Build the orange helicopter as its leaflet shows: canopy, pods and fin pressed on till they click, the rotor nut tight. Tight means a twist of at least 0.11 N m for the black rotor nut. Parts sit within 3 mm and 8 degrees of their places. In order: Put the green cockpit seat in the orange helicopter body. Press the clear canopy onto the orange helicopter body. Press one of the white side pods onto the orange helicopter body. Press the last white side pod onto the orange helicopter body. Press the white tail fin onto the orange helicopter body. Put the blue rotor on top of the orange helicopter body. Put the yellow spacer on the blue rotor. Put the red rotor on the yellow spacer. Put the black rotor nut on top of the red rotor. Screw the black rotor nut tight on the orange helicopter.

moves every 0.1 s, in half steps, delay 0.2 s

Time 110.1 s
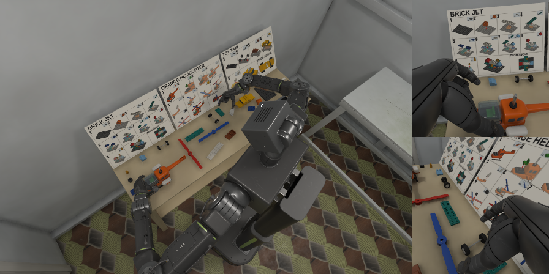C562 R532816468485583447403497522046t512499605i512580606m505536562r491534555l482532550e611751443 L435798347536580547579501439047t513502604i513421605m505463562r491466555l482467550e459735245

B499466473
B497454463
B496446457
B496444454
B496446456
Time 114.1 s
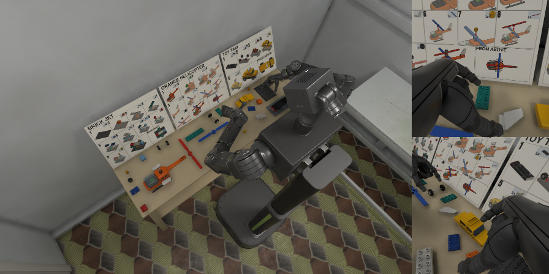C562 R597815499473584452411497545046t512499605i512580606m505536562r491534555l482532550e670751455 L539830471527580553591496460046t513500604i513422605m505463562r491466555l482467550e513787368

L516526506504500503500
hold
hold
hold
hold
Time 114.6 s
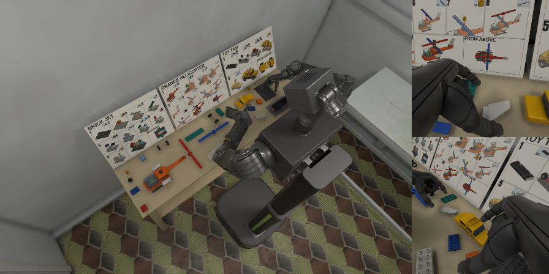C562 R597815499473584452411497545046t512499605i512580606m505536562r491534555l482532550e670751455 L544837474524579557592500461046t513500604i513422605m505463562r491466555l482467550e523788373

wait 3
L496500495
hold
hold
L499498498
hold
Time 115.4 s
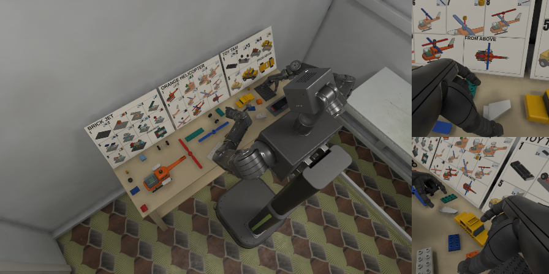C562 R597815499473584452411497545046t512499605i512580606m505536562r491534555l482532550e670751455 L544837474524579557592500461046t513500604i513422605m505463562r491466555l482467550e523788373

hold
L499516507t500495500i500505500e502492519
L498532514t500489500i500511500e505484533
L500544520t500497500i500503500e511478546
L502546523t500492500i500507500m500500499r500500499l500500499e517474550
L503544521t500499500i500503500m500500501r500501500l501500500e520474548
L503538516t500497500e521476545
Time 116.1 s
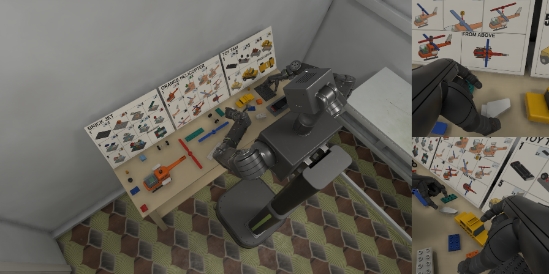C562 R597815499473584452411497545046t512499605i512580606m505536562r491534555l482532550e670751455 L544841476524579557592500461035t513493605i513429606m505463562r491466555l482467550e524786376

L500524509t500497500m500500501r500500501l500500501
Lt500495500i500506500m500500499r500499500l500500499
Lt500499500i500501500m500501500l500500501
L501500497t499500500m500501500l501500500
hold
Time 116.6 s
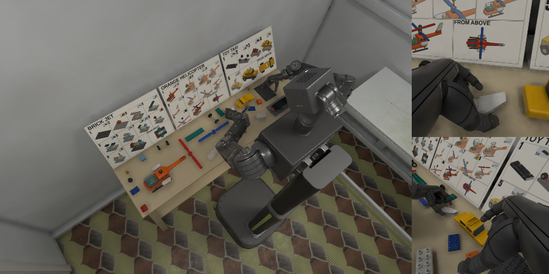C562 R597815499473584452411497545046t512499605i512580606m505536562r491534555l482532550e670751455 L544848480524579557592500461028t513489605i513433606m505463562r491466555l482467550e527783383

Lr500501500
Lm500499500
L499502498
L499506498
L499510498
L501512497
L500512496
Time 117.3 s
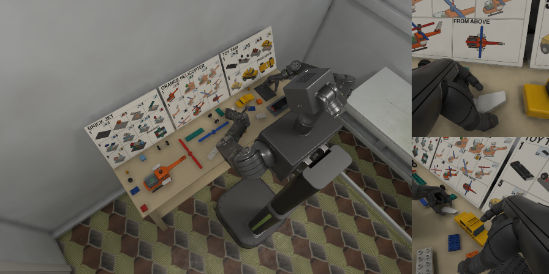C562 R597815499473584452411497545046t512499605i512580606m505536562r491534555l482532550e670751455 L544849480524579557592500461028t512489605i513433606m505463562r492467555l483467550e527782383

L501510497
L499496498
hold
Li499500500
hold
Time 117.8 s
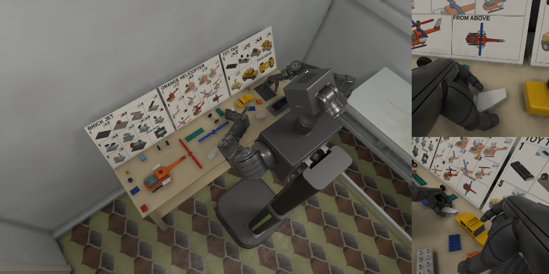C562 R597815498473584452411497545046t512499605i512580606m505536562r491534555l482532550e670751455 L544850479524579557592500461028t514488605i514433606m505463562r492467555l483467550e529782384

hold
L500498496
Lt500495500i500505500
hold
Lt500495500i500506500
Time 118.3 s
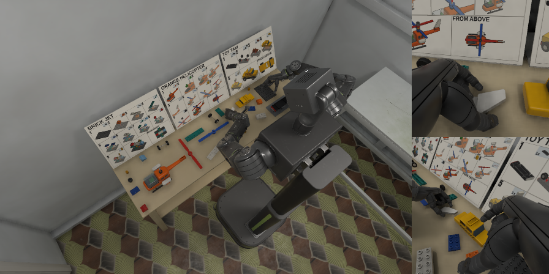C562 R597815499473584452411497545046t512499605i512580606m505536562r491534555l482532550e670751455 L544850480524579557592500461028t512489605i513433606m505463562r492467555l483467550e528782384

Lt500495500i500506500
Li500506500
Lt500495500i500506500
Lt500495500i500506500
Lt500499499i500503499
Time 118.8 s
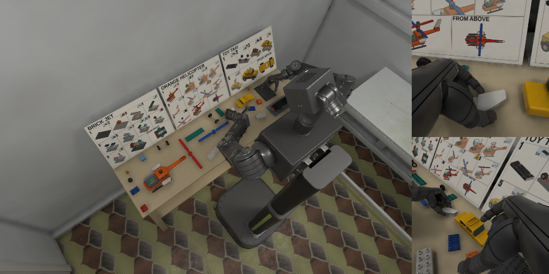C562 R597815499473584452411497545046t512499605i512580606m505536562r491534555l482532550e670751455 L544850480524579557592500461018t513482605i513442606m505463562r492467555l483467550e528782384

Lt500495499i501507498m500500499l500500499
Lt500490498i501511497m500500497r500500498l500500498
Lt501486497i502512497
Lm500500497r500500497l501500498
Lt501485496i502513496m500500497l501500498
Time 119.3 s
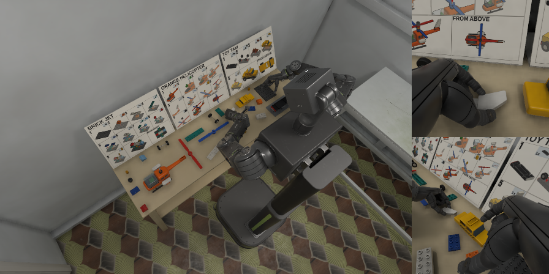C562 R597815499473584452411497545046t512499605i512580606m505536562r491534555l482532550e670751455 L544850480524579557592500461015t513481605i513445605m505463561r492467554l482467549e528782384

Lr500500498
Li502514496m500500497r500500498l500500498
Lr500500498l500500498
Lm500500498r500500498
Lm500500498r500500498l500500498
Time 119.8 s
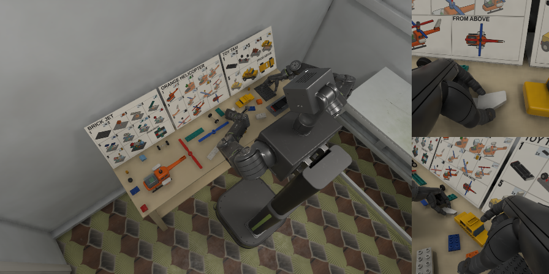C562 R597815499473584452411497545046t512499605i512580606m505536562r491534555l482532550e670751455 L544850480524579557592500461014t513480604i513445606m505463556r492467551l483467546e528782384

hold
Li501515495m500500498r500499498l500499499
hold
hold
L500496496
hold
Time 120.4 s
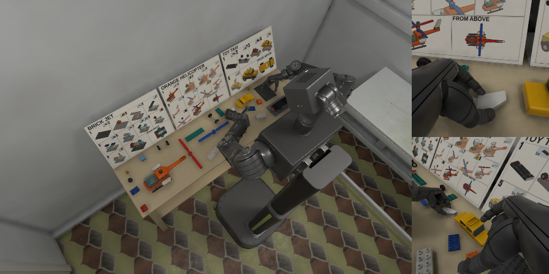C562 R597815499473584452411497545046t512499605i512580606m505536562r491534555l482532550e670751455 L544850480524579557592500461014t513480604i512445605m506463553r492466548l482466544e528782384

hold
L499498498
hold
hold
L501474497
R497496495501500502500t500502500i500498500 L501450493502502499500e461498492
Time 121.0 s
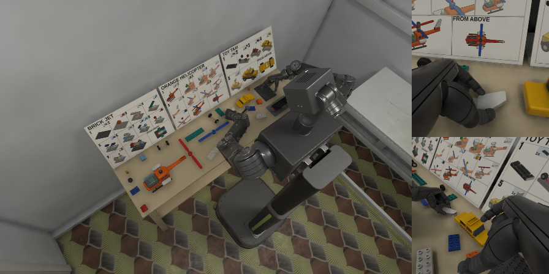C562 R597815499473584452411497545046t512499605i512580606m505536562r491534555l482532550e670751455 L544850480524579557592500461014t513480604i512445605m506463553r492466548l482466544e528782384

R479490479504496509500t500508500i500492500 L507440477509508496500e437504470
R457484461510492517500t500511500i500489500 L515446453520518491500e424514447
R431474438516488530500t500511500i500489500 L526466424535530486500e421526413
R409468419521484541500t500510500i500489500 L532480399544540481500
R394462406525482548500t500508500i500490500 L521480377546548476500e424532353
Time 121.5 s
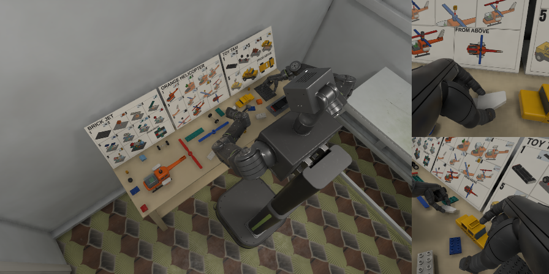C562 R594815497471584453410493544037t512505605i512573606m505536562r491534555l482532550e670752455 L545843478527576559591500458014t513480604i512445605m506463553r492466548l482466544e521783380

R386460399527480552500t500508500i500494500 L500470365542554471500e428526328
R383460398527480553500t500500499i500496499 L469452364532554469500e426510320
R382460396527480553500t501506499i501491498m500500499r500500499l500501499 L441436371522552472500e423486328
R383460398528480555500t500502500i500499500m500500501r501500500l500501500 L423420384517552474500e412458356
R383460398528480555500t500505500i500496500m500501500 L413408400515554475500
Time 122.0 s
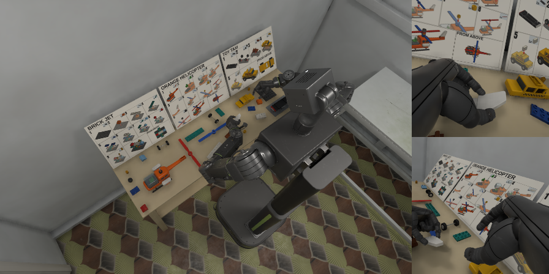C562 R574808481452579462412461529018t512517605i513560605m505536562r491534555l482532550e671759450 L548837457555554564575501434014t513480604i512445605m506463553r492466548l482466544e505789353

R381460399527478553500t500500501i500503501m500500501r500500501 L407394434515562480500
R381460399529478553500i500502500e418592453 L402384467516568486500
R387462405528480551500t500499500e411582456 L405380501516570492500
R395466410525482548500e411572458 L412386524514566498500e425414562
R414470426521486539500 L429404532513556498500
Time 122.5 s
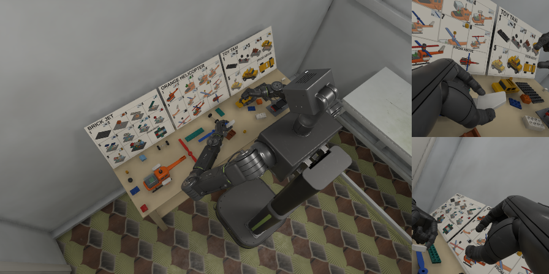C562 R551800461432565467430429507015t513520605i513558605m505536562r492534556l482533550e660777441 L533819439582539543547500412014t513480604i512445605m506463553r492466548l482466544e486777334

R435476442515488531500 L446426530509544500500
R461484463509492520500 L467452520
L485474510503516501500
L495488503
hold
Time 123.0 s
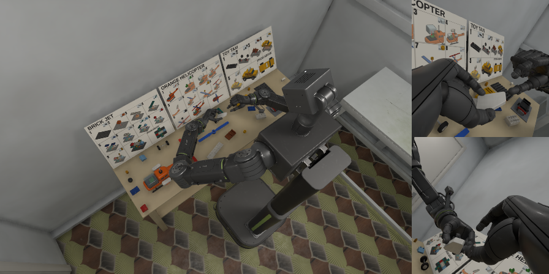C562 R534795448420551468449414490016t513520604i513559605m505536563r492534556l482533550e646787434 L520802444592535515514507401013t513480604i513445605m506463553r492466548l482466544e476764345

hold
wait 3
L502500499
L503500501
hold
hold
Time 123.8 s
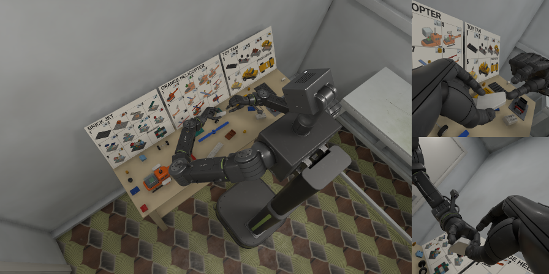C562 R533794447419549468451413489016t513520604i513559605m505536563r492534556l482533550e644788434 L519801444593535512510507401013t513480604i513445605m506463553r492466548l482466544e476764346

hold
R493510494500504500500
R485522492503506501500
R476528487503506501500
R472526487
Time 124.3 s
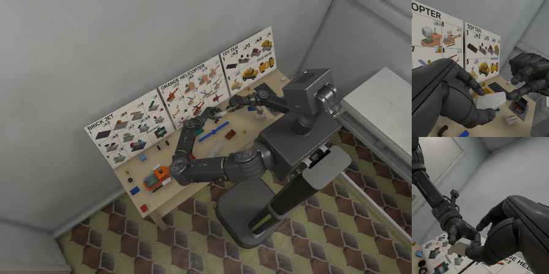C562 R532795447419549468451413490016t513520604i513559605m505536563r492534556l482533550e644788434 L520801444593535512510507401013t513480604i513445605m506463553r492466548l482466544e476764346

R472522487
R473518489500502500500
hold
hold
hold
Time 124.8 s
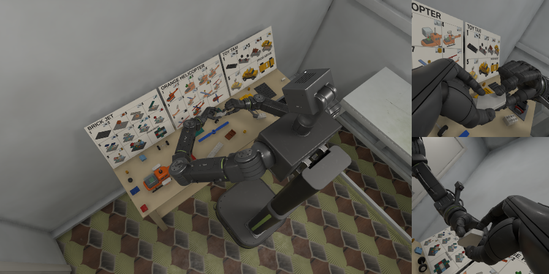C562 R527800445418549471451413490016t513520604i513559605m505536563r492534556l482533550e639791431 L519801444593535512510507401013t513480604i513445605m506463553r492466548l482466544e476764346

R501500497t500503500i500498500
Rt500505500i500496500
Rt500505500
Rt500505500i500496500
Rt500504500i500496500
Rt500504500i500496500
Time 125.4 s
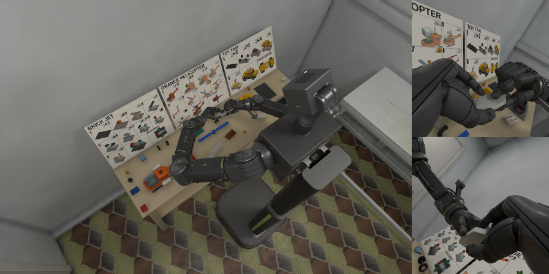C562 R526800445418549471451413490010t513524604i513556605m505536563r492534556l482533550e638791430 L519801444593535512510507401013t513480604i513445605m506463553r492466548l482466544e476764346

Rt500504500i500496500
Rt500504500i500495500
Rt500504500i500495500
Rt500504500i500501500
Rt500502500i500499500
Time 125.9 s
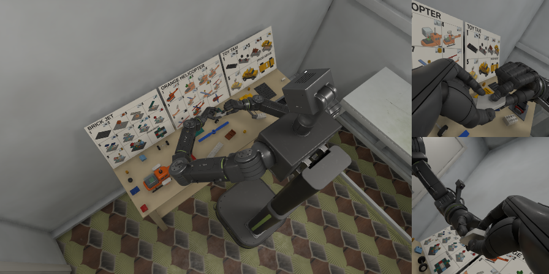C562 R526800445418549471451413490002t513529605i513551606m505536563r492534556l482533550e638791430 L519801444593535512510507401013t513480604i513445605m506463553r492466548l482466544e476764346

Rt500505498i501492498m500500499r500500499
Rt501509496i503485495m500500497r500500497l501500498
Rt501513494i503482493
Rt501514495i502484494m500500497
Ri502485494m500500497r500500498l500500498
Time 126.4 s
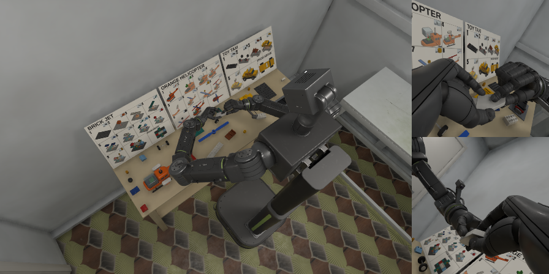C562 R526800445418549471451413490000t513532604i513549606m505536562r492534555l482533550e638791430 L520801444593535512510507401013t512480604i513445605m506463553r492466548l482466544e476764346

Rr500500498
Rm500500497r500500498l500500498
Rr500500498l500500498
hold
Rm500500498r500500498l500501498
Lt502489498i502511497r500499500l500499499
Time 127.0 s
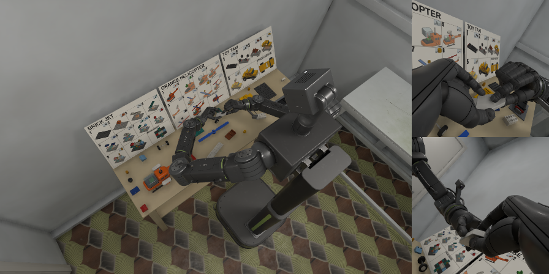C562 R526800445418549471451413490000t513532604i513549606m505537556r492534551l482533546e638791430 L520801444593535512510507401013t512480604i513445605m506463553r492466548l482466544e476764346

Lt501496499i501504499l500499500
Rm500501498r500501499l500501499 Lt500501500i500499500r500501500l500501500
Lt500501500i500499500r500501500l500501501
Lt500502500i500498500
Lt500502500i500498500
Rt502514495r500501499l500500499 Lt500505500i500493500m500500501r500500501
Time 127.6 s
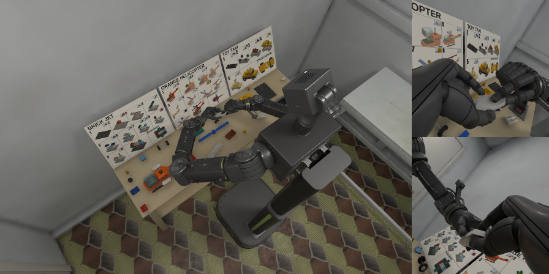C562 R526800445418549471451413490000t513532604i513549606m505538553r492534548l482535543e638791430 L519801444593535512510507401016t512482604i513443606m506463553r492466548l482466544e476764346

Lt500508500i500490500m500501505r500500502l501501502
Lt501505500m500501506r500499504l501501504
Lm500501506r500500504
Lm500500505r500501503
Lr500501502l500500502
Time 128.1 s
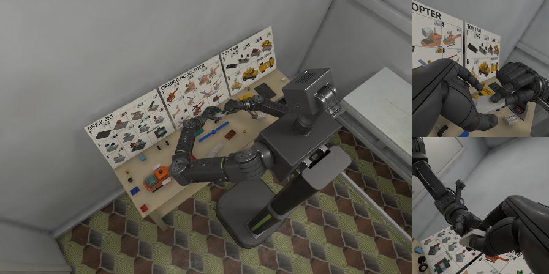C562 R526800445418549471451413490000t513532604i513548605m505538553r492535547l481535543e638791430 L519801444593535512510507401028t512489604i513433606m506464558r492466551l482467547e476764346

L499498498r500500502
L480490494
L456478492503500501500t500497500i500503500r500499502l500500501
L437462492509502500500t500495500i500505500
R501494497 L430442493517504499500i500505500
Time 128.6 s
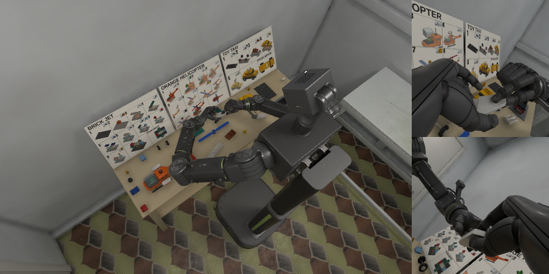C562 R526800445418549471451413490000t513532604i513548605m505538553r492535547l481535543e638791430 L518800444593535512510507401028t513489604i513433606m506464562r492467554l482467549e476763346

R500472500491500491500 L434412500533510500500t500496500i500506500
R497444499481498478500 L439382507548512499500t500496500i500506500
R488420494465494463500e522436607 L447360519562508500500t500496500i500506500
R477412484455494453500e507410641 L451348528568498499500t500496500i500506500
R458428467447492445500e476394651 L459346539567480497500t499496500i500506500
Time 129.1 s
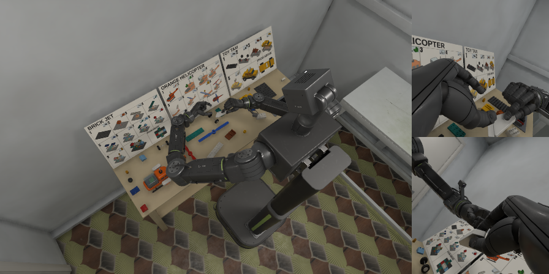C562 R525796445421553468446416494000t513532604i513548605m505538553r492535547l481535543e639790433 L505786444593533514506525403018t513482604i513441606m506464562r492466556l482468550e474760345

R439452451444494442500e441388643 L462348547563464497500t499496500i500506500
R424474438441494441500e405386627 L460358546556448496500t500496500i501507500
R416488429442496439500e380386606 L447372538545434496500t500496500
R409496424441498437500e355380586 L429400523527424496500t500496500
R405500421444502438500e342380564 L413426508514420496500t500495500
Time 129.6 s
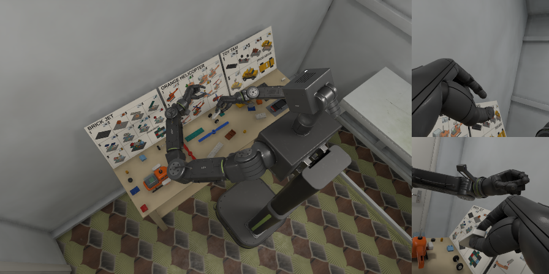C562 R515785436445561443420443516000t513532604i513548605m505538553r492535547l481535543e634772459 L497757453588522542521561424008t512477604i513450606m506464562r492466556l482468550e474761346

R409502424453508443500e350402533 L404452493506426493500t500495500
R415502428460514448500e374452500 L402466484506434493500t500495500
R417500428466518452500e395502470 L399476479509442491500t500496499i500505498
R409502419466530452500e399552437 L385482473515446489500t500498500i500500499
R397504409467540449500e390574408 L369488462520446486500i500499500
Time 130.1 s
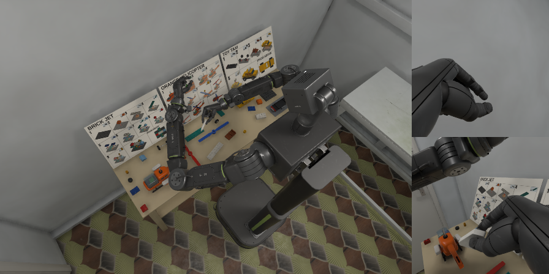C562 R498786421466555424406485531000t513532604i513548605m505538553r492535547l481535543e607753470 L478744456560514579554566448000t513470605i514452606m506464562r492466556l482468550e477765338

R393526405468552447500e386580386 L357498446519444484500
R397552409470556446500e390570375 L356510429512444483500
R422592429475552452500e415562381 L361524413500444482500
R449624449479544459500e438542407 L372534403489446481500
R476644472484534470500e460530430 L383548398480452481500
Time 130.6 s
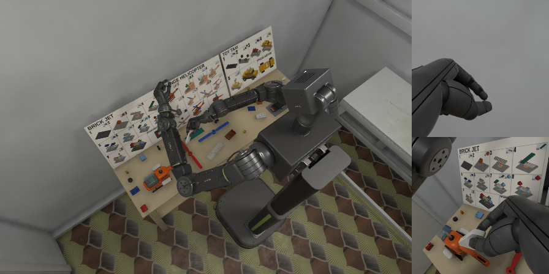C562 R479790404463550421419524553000t513532604i513548605m505538553r492535547l481535543e587764455 L452743447529502596573565477000t513469605i514452605m506464562r492466556l482468550e485775336

R492648488489526477500e474526441 L394562398475458481500
R501628497492518484500e485524450 L401580399474468482500
R504598498e489522459 L409596401474476482500
R504562498 L419608403474484482500
L431612400472488482500
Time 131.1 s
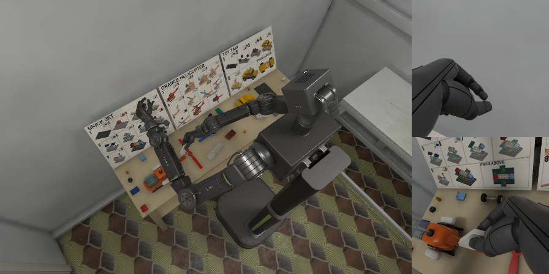C562 R473816399457549424437544564000t513532604i513548605m505538553r492535547l481535543e579771441 L429754429503513599584553491000t513469605i514452605m506464562r492466556l482468550e487775323

L444610391469486481500
L459604380466480480500
L475592368465474477500
L489582359462468476500
L504578359461464474500
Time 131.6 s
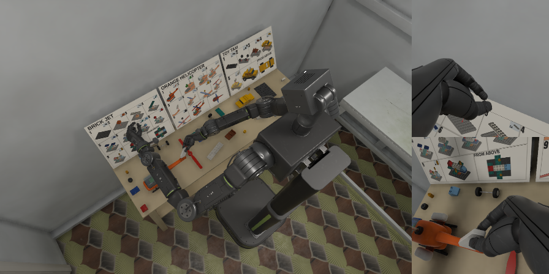C562 R473822399457550425438545565000t513532604i513548605m505538553r492535547l481535543e578773437 L415776408495532595591540491000t513469605i514452605m506464562r492466556l482468550e487769309

L518580361460464472500e526438410
L533588369462466471500
L544596377464470471500
L555604388466472470500
L566610396468476469500
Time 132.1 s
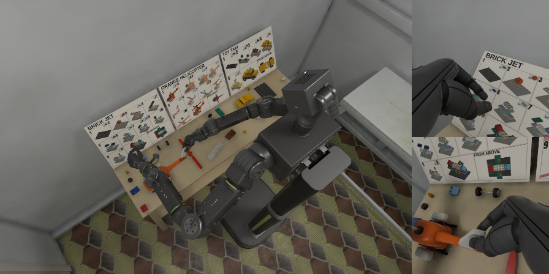C562 R474822399457550425439545565000t513532604i513548605m505538553r492535547l481535543e578773437 L416793381483556581597523505000t513469605i514452605m506464562r492466556l482468550e492759291

L569610403470478470500e533480462
L567604413473480471500e528486471
L558586426478484477500e521488479
L547566445484486481500
L530542466
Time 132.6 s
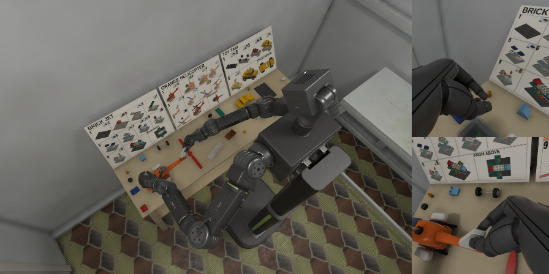C562 R474822399457550425439545565000t513532604i513548605m505538553r492535547l481535543e578773437 L427814361485574566598505517000t513469605i514452605m506464562r492466556l482468550e499755282

hold
L508508494496498497500
hold
L504498498
hold
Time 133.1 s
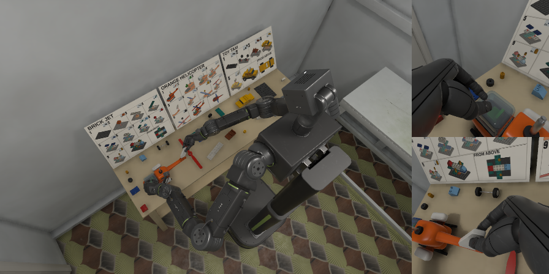C562 R474822399457550425439545565000t513532604i513548605m505538553r492535547l481535543e578772437 L432822355486578561598500522000t513469605i514452605m506464562r492466556l482468550e502754280

hold
hold
hold
R504498500 L503496501
R505498502t503514495r499501499
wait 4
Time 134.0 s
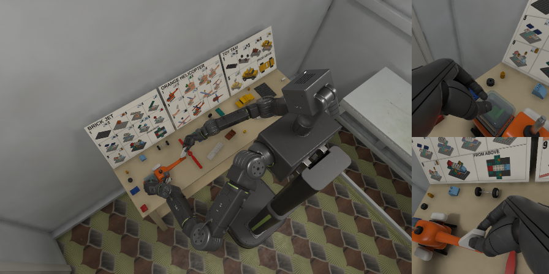C562 R474822399457550425439545565000t513532604i513548605m505538553r491536547l481535542e578773437 L432822355487579560598500522000t513469605i514452605m506464562r492466556l482468550e501754280

L490502507500504500500
L480510514500506500500
L478520519500506500500
L485528520
L494530516
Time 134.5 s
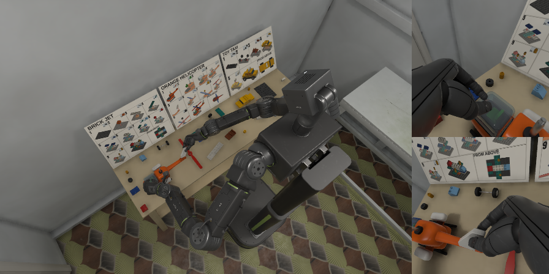C562 R474822400457550425439545565000t514532604i513548605m505538553r491536547l481535542e578773437 L431822356488579561598500520000t513469605i514452605m506464562r492466556l482468550e500754281

L499526512
L503520505
L503516501
L502512499
L502506499
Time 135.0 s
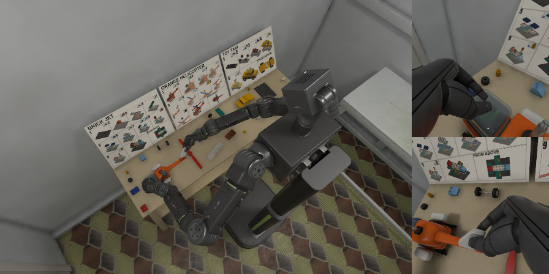C562 R474822400457550425439545565000t514532604i513548605m505538553r491536547l481535542e578773438 L428828359489579561598500519000t513469605i514452605m506464562r492466556l482468550e499758285

hold
hold
hold
R501500497500502500500 Lt498501500
R501504497501504502500
R500508496502506504500
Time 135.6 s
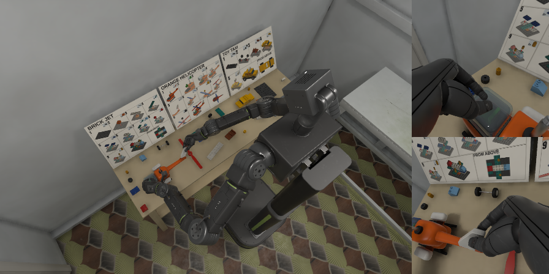C562 R474822400457550425439545565000t514532604i513548605m505538553r491536547l481535542e578773437 L428829359489579561598500519000t514469604i514452605m506464562r492466556l482468550e499759286

R497510495503508505500 Lt497501500
R498508496
R497508499t501514495
R497506504 Li499500500
R496506506 Lt496501500
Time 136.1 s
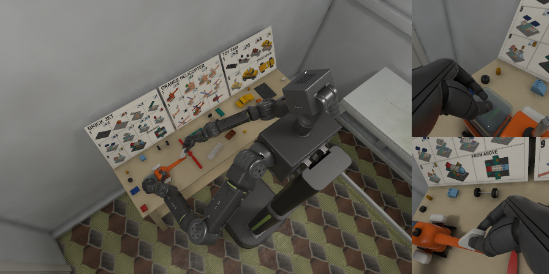C562 R473823399453549427440543568000t514532604i513548605m505538553r491536547l481535542e579775435 L428829359489579561598500519000t514469604i514452605m506464562r492466556l482468550e499759286

R500504504503502501500
R501500502506502504500
R505498497511502508500
R508498494518504514500e517520490 Lt496501500
R510496493524504518500e521524488
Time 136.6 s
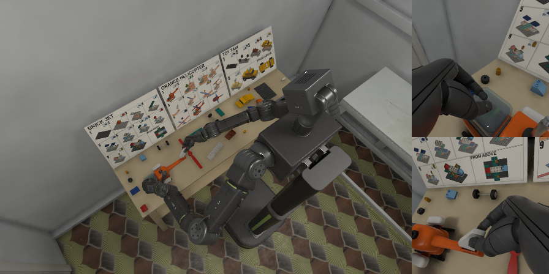C562 R473824400451550428440541569000t514532604i513548605m505538553r491536547l481535542e579775434 L428829359489579561598500519000t513469604i513452605m506464562r492466556l482468550e499759286

R512496492527504520500e521524488
R511496490528504522500e520522486
R512496488529504524500e522524481
R512496488528506522500e522524476 Lt495501500
R512496488526506523500e520524477
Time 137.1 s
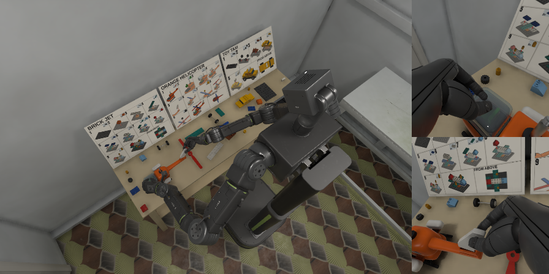C562 R474824399444555438438522576000t514532604i513548605m505538553r491536547l481535542e582779432 L428829359489579561598500519000t513469604i513452605m506464562r492466556l482468550e499760286

R513498490525504521500e517520481
R511498490522504518500
R510498493515502513500
R509500496 Lt495502501
R506500499505500502500
